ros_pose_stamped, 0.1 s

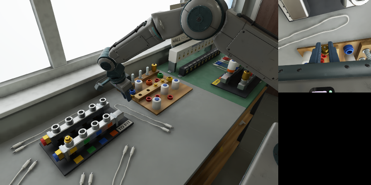R 687 77 81, -2 -32 -95, 100 -9 1, 17. Base. Camera 189 502 571, 57 -58 -58, -71 -70 0
pose: {position: {x: 0.6868, y: 0.0774, z: 0.0812}, orientation: {x: 0.730, y: 0.663, z: -0.119, w: 0.114}}
gripper: {position: 0.0165}
base: {forward: 0.0000, left: 0.0000, turn_left: 0.000}

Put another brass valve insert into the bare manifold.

pose: {position: {x: 0.6633, y: 0.0875, z: 0.0954}, orientation: {x: 0.739, y: 0.671, z: -0.047, w: 0.044}}
gripper: {position: 0.0000}
base: {forward: -0.0001, left: 0.0000, turn_left: 0.000}
